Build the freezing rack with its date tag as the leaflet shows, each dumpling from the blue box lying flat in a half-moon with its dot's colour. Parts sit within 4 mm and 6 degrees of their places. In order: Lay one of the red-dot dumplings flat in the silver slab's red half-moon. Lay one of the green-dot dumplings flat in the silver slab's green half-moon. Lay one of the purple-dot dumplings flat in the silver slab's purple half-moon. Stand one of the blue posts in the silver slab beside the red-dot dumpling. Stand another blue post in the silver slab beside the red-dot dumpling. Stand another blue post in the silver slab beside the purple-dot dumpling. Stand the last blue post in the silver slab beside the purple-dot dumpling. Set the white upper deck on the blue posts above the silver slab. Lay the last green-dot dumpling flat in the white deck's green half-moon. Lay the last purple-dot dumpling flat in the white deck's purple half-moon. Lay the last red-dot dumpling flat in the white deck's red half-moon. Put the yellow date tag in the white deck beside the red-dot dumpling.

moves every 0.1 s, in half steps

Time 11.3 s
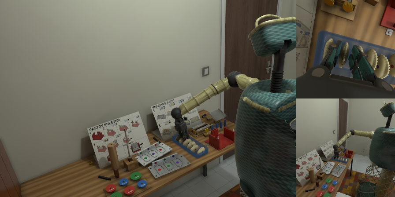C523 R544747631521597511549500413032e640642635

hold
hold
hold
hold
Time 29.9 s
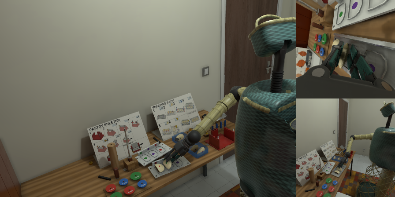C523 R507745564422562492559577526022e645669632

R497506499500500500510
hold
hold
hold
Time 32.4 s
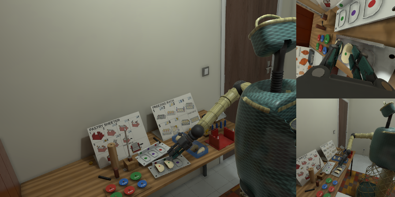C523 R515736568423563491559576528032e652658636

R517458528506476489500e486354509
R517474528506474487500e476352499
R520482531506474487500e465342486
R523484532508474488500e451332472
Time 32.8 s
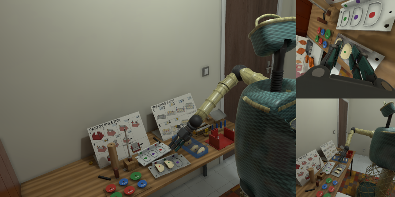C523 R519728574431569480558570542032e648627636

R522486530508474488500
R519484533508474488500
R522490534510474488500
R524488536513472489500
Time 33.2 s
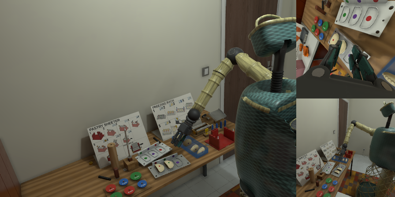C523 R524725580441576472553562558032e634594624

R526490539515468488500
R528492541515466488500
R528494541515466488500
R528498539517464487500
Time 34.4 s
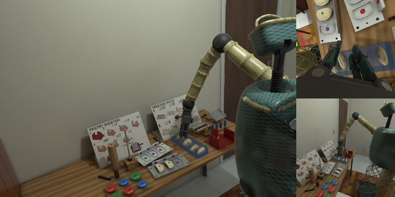C523 R539726603476593473496527596032e604567593

R513520529517466500500e490506497
R511522528518466502500
R511524528519466504500
R510526526517466504500
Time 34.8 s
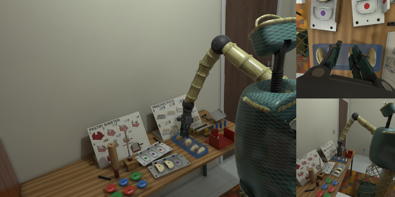C523 R542730610480596480471514595032e602570594

R508528527516468507500
R507528523515470505500
R505522519512476504500
R504514509510484503500
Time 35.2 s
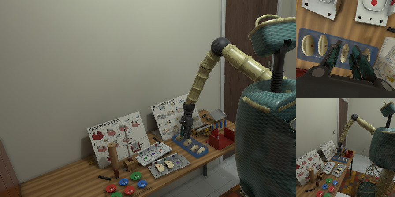C523 R543735615480597485451503587032e603574597

R501508504505492502500
hold
hold
R500520500
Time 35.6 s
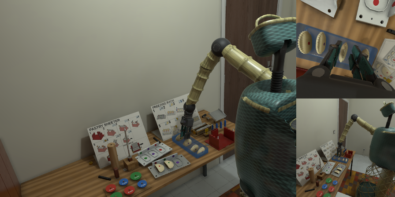C523 R544737616480597487447500585032e604574598

R500538500
R500544500500502500500
R500538500
R500528500
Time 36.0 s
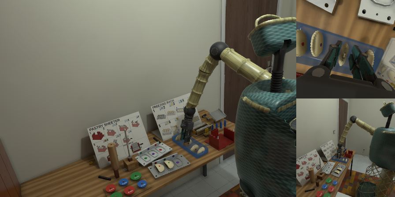C523 R544745616480597487447500585032e602581601

R500522500
R500512500
hold
R499502498500500500488
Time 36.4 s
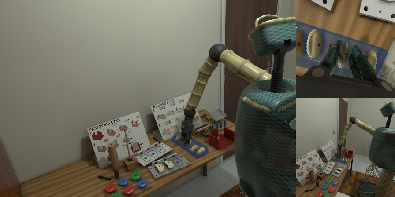C523 R544747616479597487447500585032e601583602

hold
hold
hold
hold
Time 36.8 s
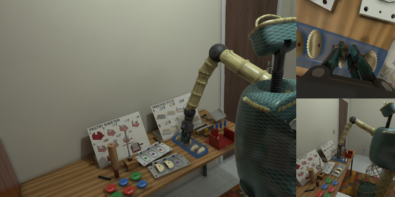C523 R543747616480597487447500585022e601583602

hold
R502500499
R500490500
R500474500
R500456500
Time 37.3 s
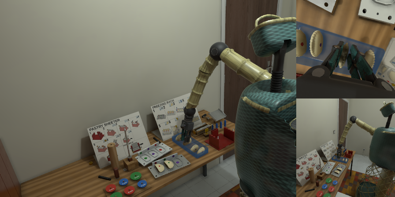C523 R544743616479597487447500585022e602581601

R500446500
R500446500
R500454500
R500474500
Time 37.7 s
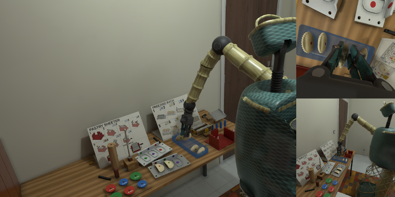C523 R544732616479597487447500585022e604571596

hold
R500502500
hold
R499500498
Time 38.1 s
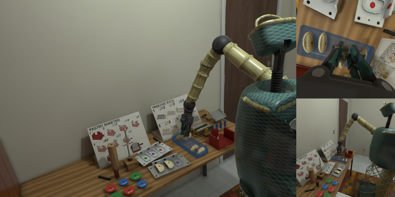C523 R544732616480597487447500585022e605570596

R498498494496508500500
R496496491490518497500e504496500
R498494488488526496500
R498492484485532495500
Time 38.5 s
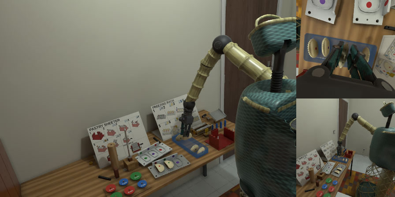C523 R543730614479596483461508592022e605570596

R497492482483534496500
R497492482481534496500
R496492484481534496500
R496490484483534496500
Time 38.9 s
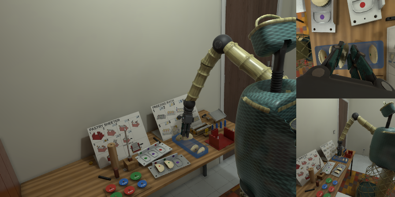C523 R543728610478595477483520597022e605569595

R497490480484534498500
R496490478483532500500
R496490478481532501500
R496492478481534501500
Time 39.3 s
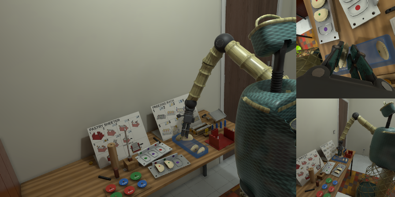C523 R542726606472591471508533594022e608568597

R495492476484534502500
R494490474484534504500
R496490474483534506500
R496492472483534506500
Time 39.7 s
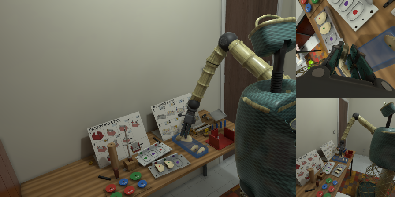C523 R540723600460586468534546582022e616568602

R494494468483532506500
R489494461484532508500
R487498454485534510500
R486502447485534512500
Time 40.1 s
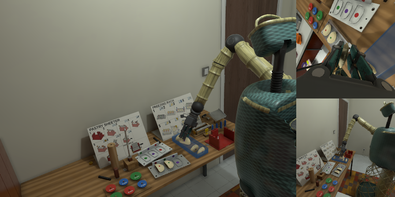C523 R538722590447580470550557565022e630574613

R486510446487530511500
R483516444489524511500e604638587
R480520443491522510500e588652573
R475524447493522509500e567656558
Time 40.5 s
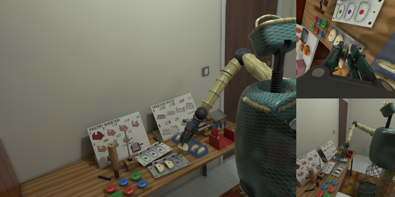C523 R535724580438574475556565552022e651602631

R475528452493522509500e545652540
R476532454494522511500e532650526
R475532458494522513500e528650517
R475532463494522513500
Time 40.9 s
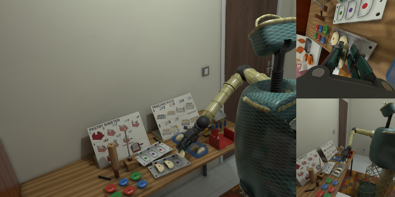C523 R529731570429568484560571537022e658633638

R477532464494522513500
R480528469495520510500
R483522477495516510500
R490514485
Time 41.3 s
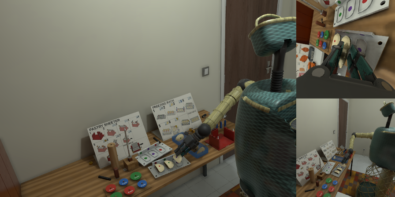C523 R525736564423563491559576526022e660659637

hold
R499502498501502502500
hold
hold
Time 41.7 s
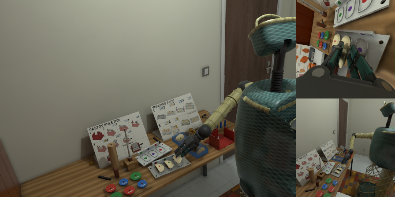C523 R525736564422562492559577526022e661662636

R493504522
R489512543
R493528537500498500500
R496544519
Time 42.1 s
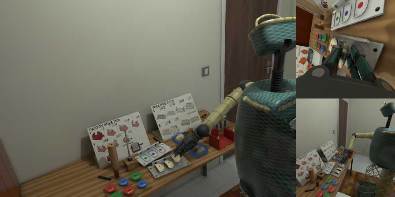C523 R523740571422562492559577526022e662662636

R500544504
R499532498
R499516498
R500506500
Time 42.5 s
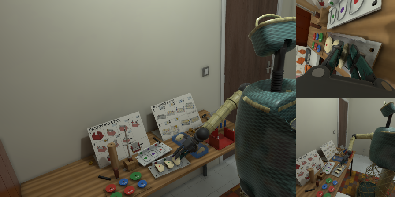C523 R523746571422562492558577526022e662667635

hold
hold
R499504498500500500510
hold
hold
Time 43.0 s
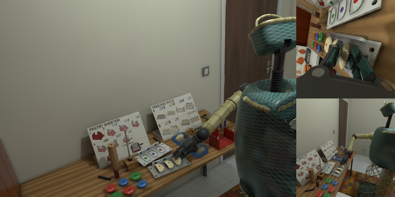C523 R523746571422562492558577526032e663667635

hold
hold
R510500505
R521496509
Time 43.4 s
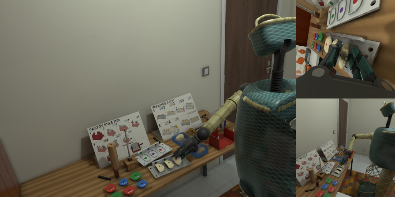C523 R525746571422562492558577526032e663667635

R526494512
R528494513
R523496510
R518496508
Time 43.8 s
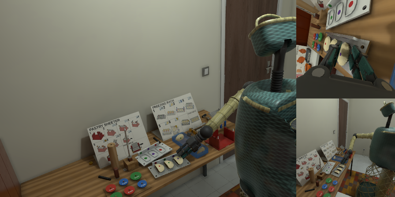C523 R530744574422562492558577526032e670665636

R505500502
R492502497
R486504492
R486504492
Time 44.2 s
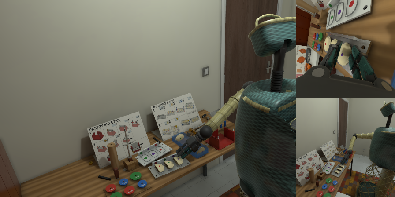C523 R529744573422562492558577526032e670665636

R492502497
hold
hold
hold
R505480502
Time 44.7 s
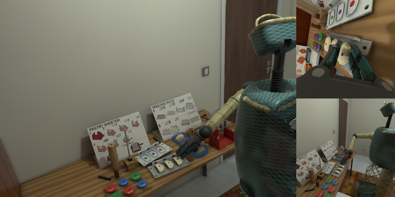C523 R528744573422562492558577526032e669665636

R514454508501502497500e506444510
R523438521504502494500e507414512
R531434535507504491514e513392512
R546440553511506485500e518372508
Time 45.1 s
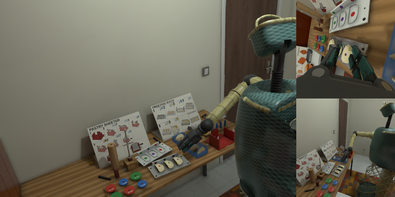C523 R533731578424565495561574527032e671649638

R561450569516508479500e526364501
R567460575517508478500e535374495
R571466578516508479500
R573472579514508480500
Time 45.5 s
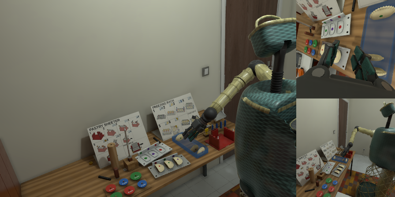C523 R547721594434575508573561531046e680624638

R575480578513508478500
R576482580514508480500
R578486579512506480500e542418475
R579490579510506481500e541424473
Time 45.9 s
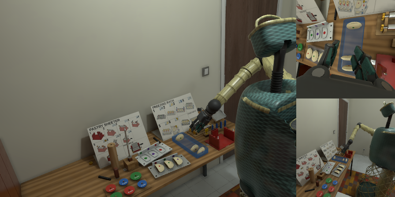C523 R562718609444581517581549532046e691606634

R579494579510508481500
R579500577510508481500
R581502576511506483500
R582504575511506483500
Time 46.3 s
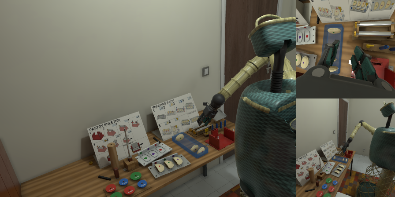C523 R581716628456586527588535532046e701596628

R584508575511506483500
R584512573509506484500
R583514571508506482500
R586516572508506482500
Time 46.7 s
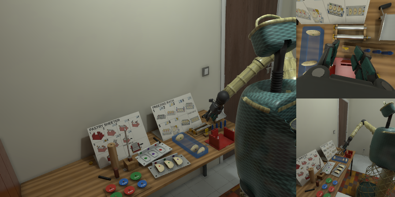C523 R599718644467588534593523530046e711592624

R587520570509506484500e526482484
R587524565509506484500e525490486
R587524565509506484500
R588528563507506484500
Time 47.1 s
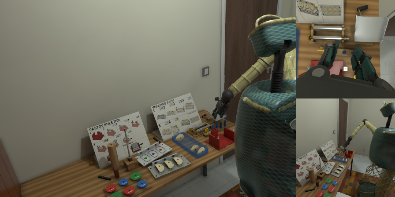C523 R618722659479589540596510527046e717590621

R582528558507506484500
R567524545506506487500
R549518533505504490500
R525510516
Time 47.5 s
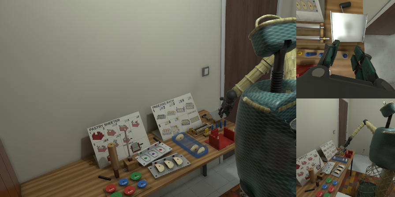C523 R631727669487589544597502524046e721592620

R508504503
hold
hold
hold
hold
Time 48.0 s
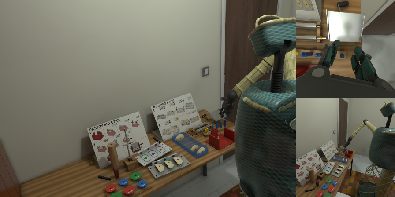C523 R634728670489589545597500524046e721592620

R499516498500500500480
R497530497
R497538497
R499540496
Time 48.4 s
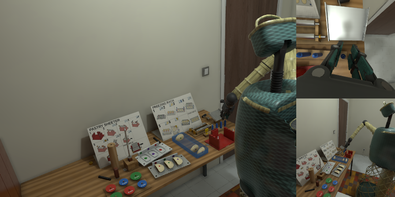C523 R633734670489589545597500524026e720595622

R499538496
R499534496
R499528498
R500522500
